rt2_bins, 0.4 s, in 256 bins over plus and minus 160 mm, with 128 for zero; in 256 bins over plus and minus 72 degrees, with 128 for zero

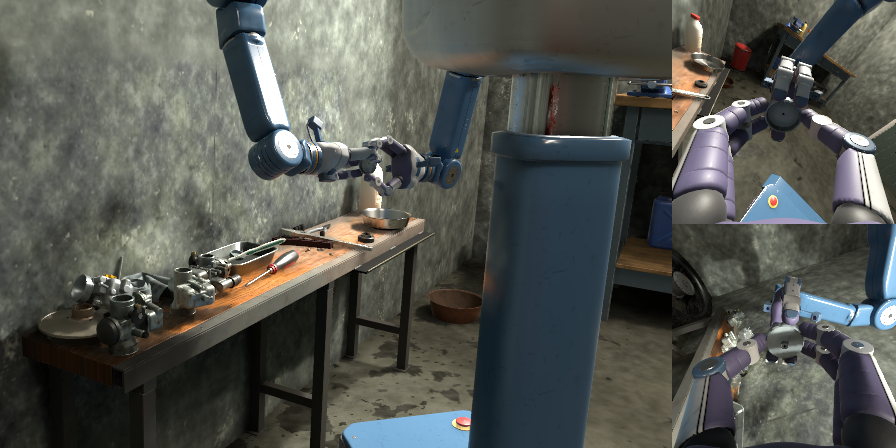R 375 88 271, -45 88 12, 26 0 97, 32, tips 0 -26 145, 12 23 146, -12 24 146. L 369 100 275, 48 -87 -13, -76 -48 44, 35, tips 0 27 145, 12 -25 147, -12 -25 146. Camera -862 554 460, 93 -30 -23, -30 -95 5

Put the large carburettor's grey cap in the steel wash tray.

0 128 128 128 128 128 128 173 128 103 137 128 148 134 128 149 135 128 128 128 128 128 128 219 128 123 125 128 133 126 128 132 126
